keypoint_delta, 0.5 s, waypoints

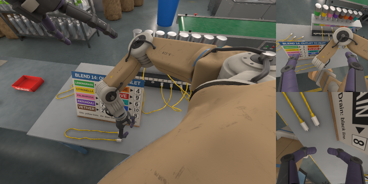R -45 624 213, 22 97 -14, 51 0 86, 26, tips 0 -22 130, 0 21 130. L -131 144 288, 33 82 48, 94 -25 -22, 126, tips 0 75 146, 0 -74 147. Base. Head -45 52. Camera 699, 0 79 61, 100 0 0

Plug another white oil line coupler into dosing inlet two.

R434526496528500517488500539i500500500 L500500500500500500500500500 B500500500
